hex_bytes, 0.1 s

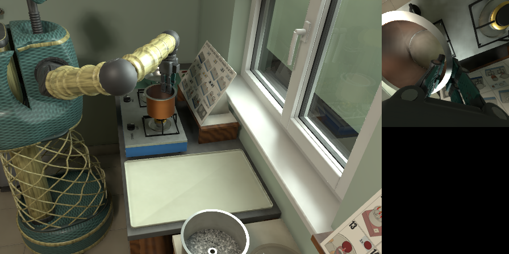R -68 745 1380, -2 100 -3, 46 3 89, 15. Base. Camera 1006, 3 57 82, 100 -5 0

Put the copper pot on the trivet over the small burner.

80080080080E80B7FFFF8800800800
